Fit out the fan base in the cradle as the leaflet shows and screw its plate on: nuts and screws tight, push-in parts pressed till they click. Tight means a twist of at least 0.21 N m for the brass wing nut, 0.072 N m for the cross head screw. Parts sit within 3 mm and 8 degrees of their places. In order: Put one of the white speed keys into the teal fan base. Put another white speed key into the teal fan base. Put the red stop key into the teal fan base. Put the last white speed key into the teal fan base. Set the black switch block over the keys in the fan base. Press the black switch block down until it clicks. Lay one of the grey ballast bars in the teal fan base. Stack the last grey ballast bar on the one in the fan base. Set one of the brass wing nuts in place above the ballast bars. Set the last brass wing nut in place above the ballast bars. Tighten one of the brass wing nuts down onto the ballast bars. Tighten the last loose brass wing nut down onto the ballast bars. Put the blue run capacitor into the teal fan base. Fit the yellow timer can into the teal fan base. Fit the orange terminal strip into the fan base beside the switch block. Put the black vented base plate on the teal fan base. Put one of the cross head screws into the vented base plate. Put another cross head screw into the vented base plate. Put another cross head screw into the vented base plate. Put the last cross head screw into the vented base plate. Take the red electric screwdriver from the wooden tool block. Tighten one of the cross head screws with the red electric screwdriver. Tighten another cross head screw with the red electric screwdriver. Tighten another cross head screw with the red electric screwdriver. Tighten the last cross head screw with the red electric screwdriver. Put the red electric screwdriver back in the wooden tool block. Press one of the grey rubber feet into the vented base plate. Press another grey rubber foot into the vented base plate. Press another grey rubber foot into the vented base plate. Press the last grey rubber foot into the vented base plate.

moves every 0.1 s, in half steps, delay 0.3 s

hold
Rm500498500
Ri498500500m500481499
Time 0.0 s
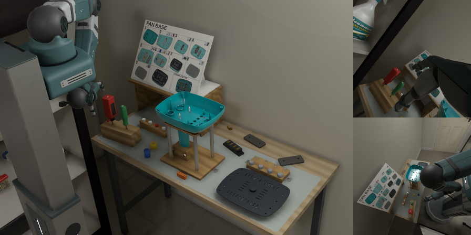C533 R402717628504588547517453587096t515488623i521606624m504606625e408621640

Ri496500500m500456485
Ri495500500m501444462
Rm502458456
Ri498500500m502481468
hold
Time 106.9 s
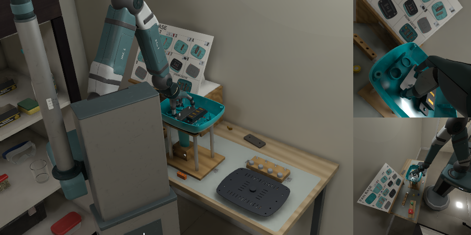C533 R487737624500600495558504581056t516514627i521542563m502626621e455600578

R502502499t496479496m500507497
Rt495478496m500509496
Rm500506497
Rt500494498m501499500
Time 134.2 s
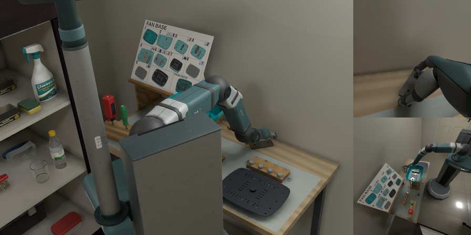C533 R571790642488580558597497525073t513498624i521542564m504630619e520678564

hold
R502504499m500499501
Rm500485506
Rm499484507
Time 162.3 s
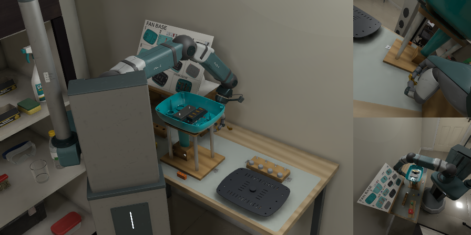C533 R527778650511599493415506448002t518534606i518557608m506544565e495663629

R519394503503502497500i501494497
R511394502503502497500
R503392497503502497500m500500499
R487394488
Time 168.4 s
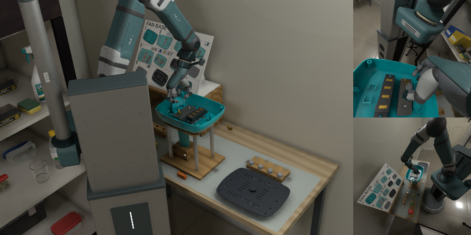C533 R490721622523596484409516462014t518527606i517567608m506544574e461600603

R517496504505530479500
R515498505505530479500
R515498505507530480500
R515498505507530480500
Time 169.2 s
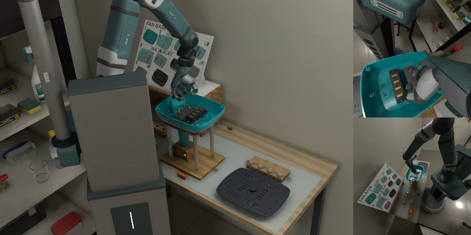C533 R497719624544586474412546505014t518527606i517567608m506544574e457596598

R517498504509532484500
R517496504509532486500
R515496505511532485500
R515498505511532485500
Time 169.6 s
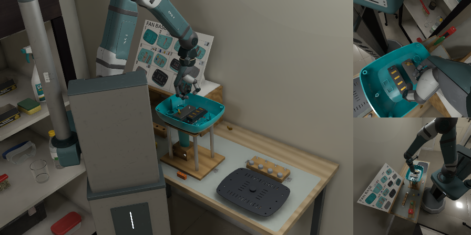C533 R501718624547582468422556528014t518527606i517567608m506544574e455595595

R517498504512532487500
R519496505512532487500
R517496506513532489500
R517496504515532488500
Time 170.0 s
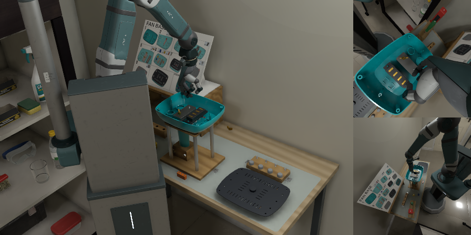C533 R504718625548580463438560550014t518527606i517567608m506544574e454594593

R517496504515532488500
R516496502515532490500
R517496504515532490500
R517498504517532489500
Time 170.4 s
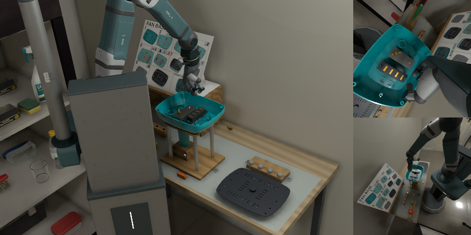C533 R508717626545579459458559569014t518527606i517567608m506544574e452593591

R517498504518532491500
R516496502518530491500
R518496502518530491500
R518496502519530493500
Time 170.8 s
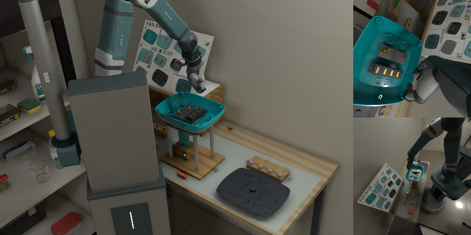C533 R512716627541581458481553583014t518527606i517567608m506544574e451593590

R519496503519530493500
R519496503520530492500
R516496502520530492500
R515496500521530494500
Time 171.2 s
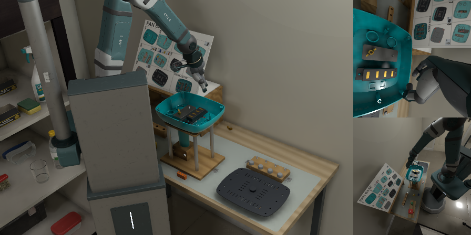C533 R515716627537584460504541591014t518527606i517567608m506544574e451592588

R518496502523530493500
R518496502523528493500
R517496500523526493500
R515496500521524494500
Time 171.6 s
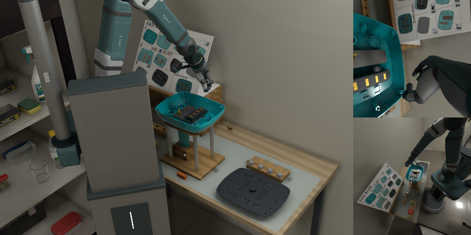C533 R519715628533588466526526593014t518527606i517567608m506544574e450592587

R513496499517520495500
R506498500510512498500
hold
hold
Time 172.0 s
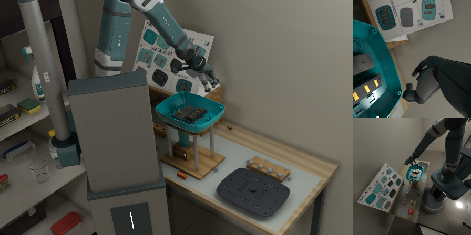C533 R522714629531592475546509589014t518527606i517567608m506544574e451592586

B500500499
B500500495
B500500487
B500500476
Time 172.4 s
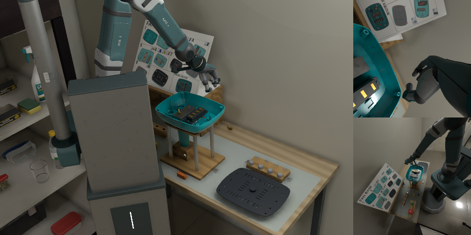C533 R523714629530593477550505586014t518527606i517567608m506544574e451592586

R502500499 B500500467
B500500458
B500500450
B500500442
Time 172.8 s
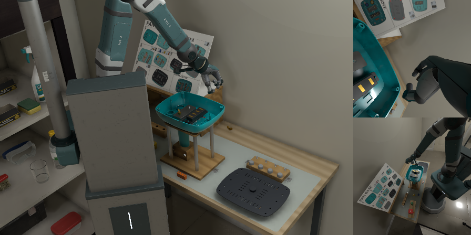C533 R526714624529593476554505584014t518527606i517567608m506544574e452592586

B500500436
B499500431
R501500497 B499500426
B499500421
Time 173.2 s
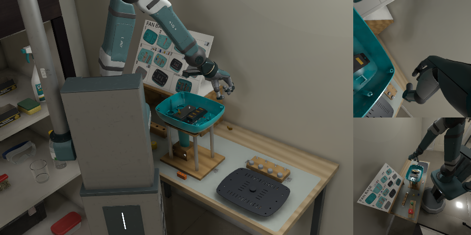C533 R535714609525593471567505574014t518527606i517567608m506544574e456592583

B499500418
B499500417
B499500417
B499500418
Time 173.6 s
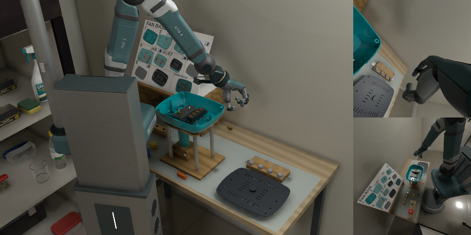C533 R544714585518593466582505558014t518527606i517567608m506544574e460592577

B499500420
B499500423
R500500500 B499500428
B499499433
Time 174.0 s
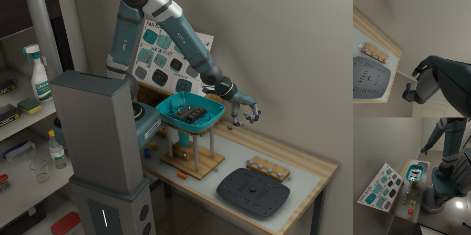C533 R547714557509593463593505536014t518527606i517567608m506544574e464592570

B499499440
B499499447
R500500500 B499499455
B499499463
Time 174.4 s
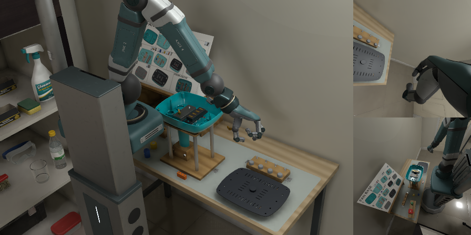C533 R544714534501593462599505516014t518527606i517567608m506544574e466592564

B499499472
R499500503 B499499482
B500499491
B503499490
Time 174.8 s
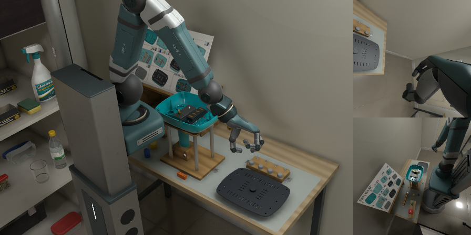C533 R540714520496593462600505503014t518527606i517567608m506544574e466592559

B510499477
R502500499 B518499461
B524498452
B525498451
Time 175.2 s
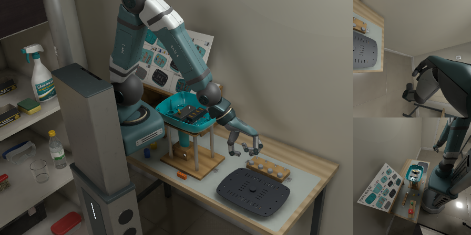C533 R539714516495593463600505499014t518527606i517567608m506544574e466592558

B522499459
B516499472
B508500488
R498500501
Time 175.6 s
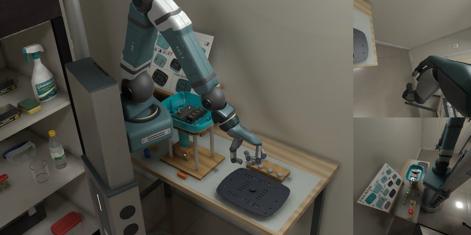C533 R539714505489593464598505483014t518527606i517567608m506544574e473592558

hold
hold
hold
hold
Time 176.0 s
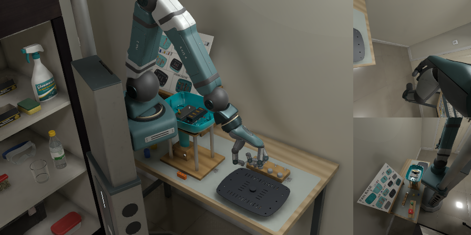C533 R540714504488593464598505480014t518527606i517567608m506544574e476592559

hold
hold
hold
hold
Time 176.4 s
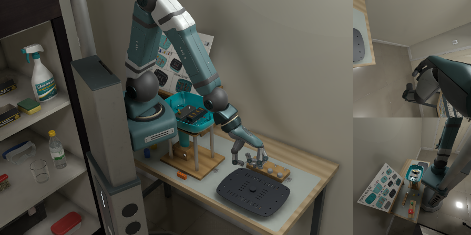C533 R539714504488593464598505480014t518527606i517567608m506544574e476592559

R508478527501492502500i500499500
R520460557501484504500
R527458584503478501500
R533470601503474501500
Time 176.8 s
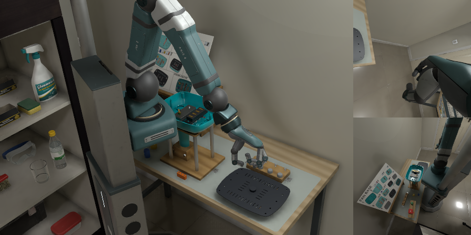C533 R539714504488593464598505480014t518527606i517567608m506544574e476592559

R536480608503470501500
R536486613503468501500
R535490617502468499500
R535494617502466499500
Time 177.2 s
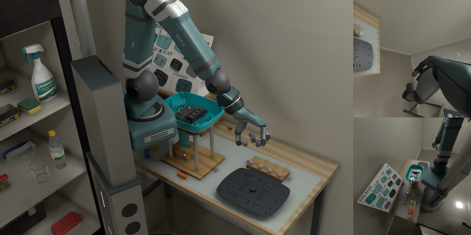C533 R545706521492593463600507497013t518527606i517567608m506544574e469590567

R536498619502466499500
R534500620502466499500
R532502621502468499500
R532506621503468501500
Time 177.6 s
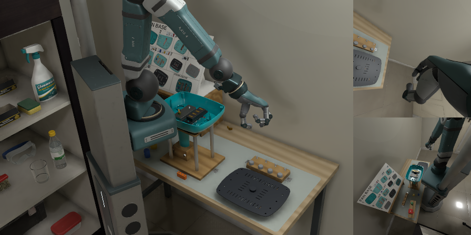C533 R552704544501593462598507521013t518527606i517567608m506544574e465589571

R533510622503468501500
R533512622503468501500
R530516621503470501500
R528520620503472501500
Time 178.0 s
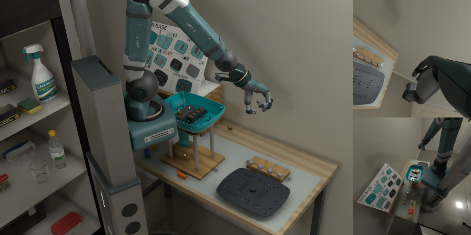C533 R559705567509593464590508543013t518527606i517567608m506544574e468589573

R528524620503472501500
R525528619501474502500
R523534618501476502500
R519540615501476502500
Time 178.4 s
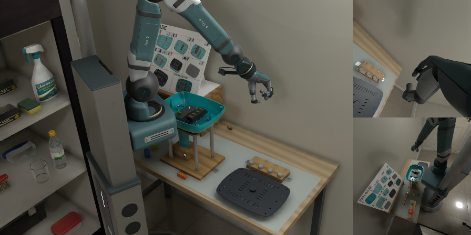C533 R566708590516593467579509561013t518527606i517567608m506544574e477591576

R514548613501478502500
R508558609501480502500
R501568601501480502500
R492576595501482502500
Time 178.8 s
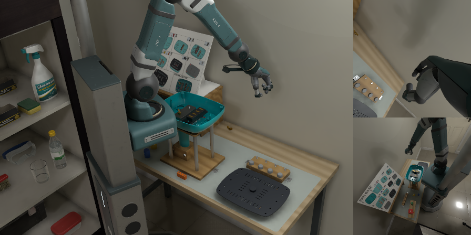C533 R571715613520593470566510574013t518527606i517567608m506544574e489595584

R484584586501484502500
R478590575500484500500
R472594567502486499500
R466598561502486499500
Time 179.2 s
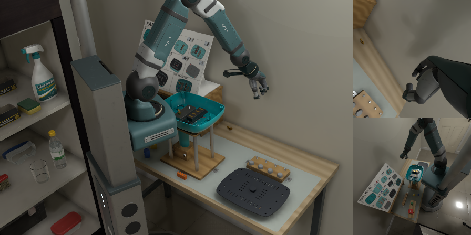C533 R571730633521594472555512582013t518527606i517567608m506544574e501603596

R463598560502486499500
R461596560502486499500
R458592562502486499500
R456590562503484497500
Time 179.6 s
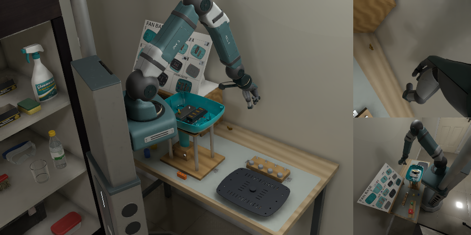C533 R566750646524594474546512588013t518527606i517567608m506544574e510615608

R455588565505484496500
R455588565505484496500
R455584565505484496500
R455580565505484496500
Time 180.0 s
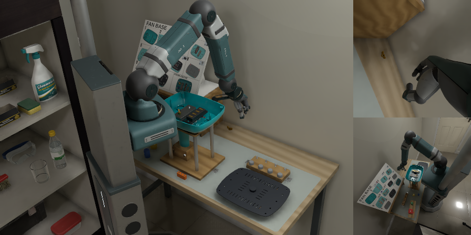C533 R558769659528594479536510593013t518527606i517567608m506544574e514630621

R457570560505486496500
R462558551503488497500
R476534531504492499500
hold
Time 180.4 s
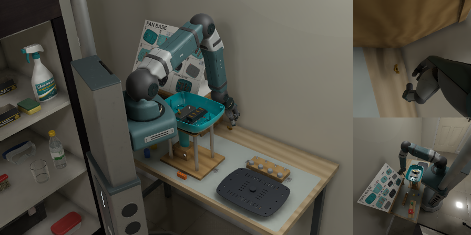C533 R550787672532593484526507596013t518527606i517567608m506544574e513647633

hold
R498500501
hold
hold
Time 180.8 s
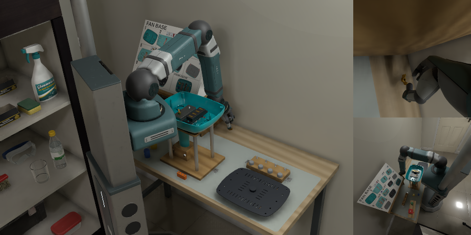C533 R546793677534593487522505598013t518527606i517567608m506544574e511655638

hold
R497512499
R496524500498498501500
R496528500
R496524500
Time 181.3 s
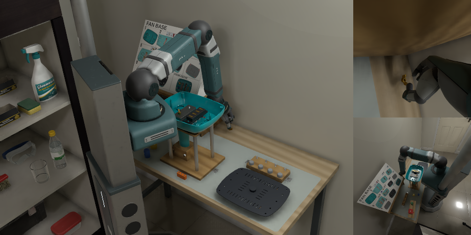C533 R546793677534593488522505598013t518527606i517567608m506544574e511655638

R498516501
R500510500
hold
R499504498
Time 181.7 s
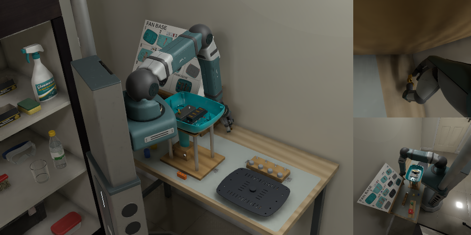C533 R545798677534593487521506598013t518527606i517567608m506544574e511660639

R499504498500500500500
Ri500501501
Rt500505500i500496501
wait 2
Rt500503500i501496501
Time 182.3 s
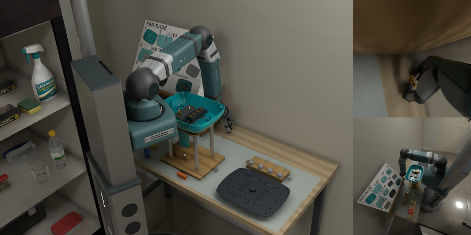C533 R545799678534593488521505598013t518527606i517566607m506544574e511661639

Ri501495500
hold
Rt500502500i500495500
Rt500503500i500496501
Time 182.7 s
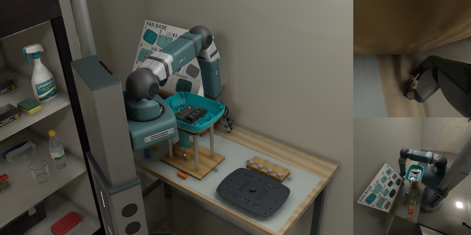C533 R545799678534593488521505598006t518532606i518563607m506544574e511661639

Ri500498501
Rt500500499i500499500
Rt501501498i501497498m500500498
Rt501504497i501496497m500500497
Rm500500497
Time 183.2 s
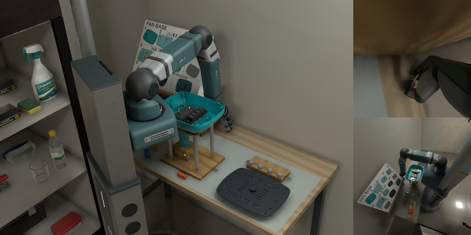C533 R545799678534593488521505598002t517534607i518558608m506544574e511661639

Rt500505498i501495498m500500497
Ri501495499m500500497
Rm500500497
Rm500500497
R500500496
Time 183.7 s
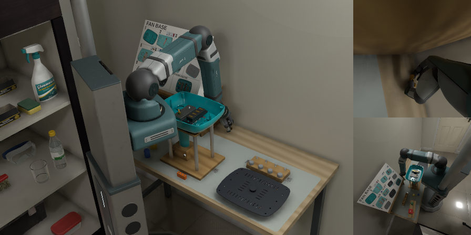C533 R545799678534593488521505598001t518534606i519558607m507544570e511661639

R501480491i501495498m500500497
R506454487498502501500
R512432480499506503500t501504499i500496499m500500497
R514422471499508503500t501502499i500498499m500501499
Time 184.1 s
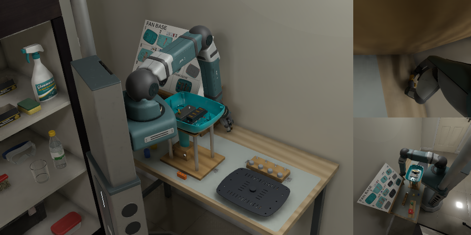C533 R545799678534593488521505598001t518534606i519557607m507544567e511661639

R517410466500510504500i500497499m500501500
R518402465500512504500t500503499i500497498
R519396467500516506500t500504498i500496498
R517394467501518508500t500505498m500500499
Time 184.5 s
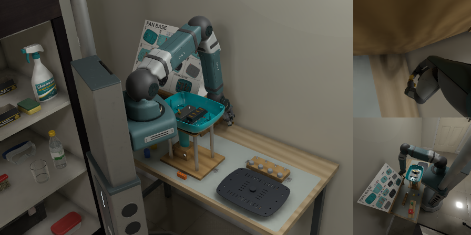C533 R546786674533593486524506597001t518534606i519557608m507544564e511648635

R514392471502518510500i501495498
R509390475504520511500t501506498i501495497
R505388479506522510500m500500499
R497390482507522512500i501494497
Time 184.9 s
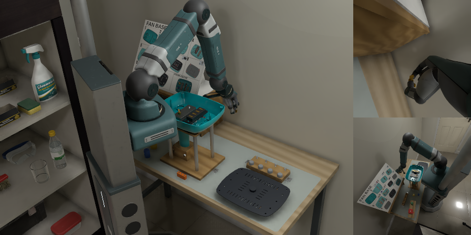C533 R549764667527595484534506594002t518534606i518557608m507545564e508628626

R482392486509522512500
R468396491511522513500
R454404497514524514500
R445414502517524517500
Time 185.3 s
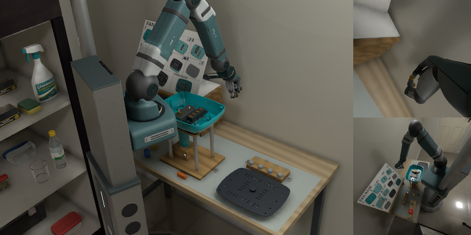C533 R549738662516598485549505587002t518534607i518557608m507545563e496607610

R443436514515518516500
R447458523513512512500
R467480519
hold
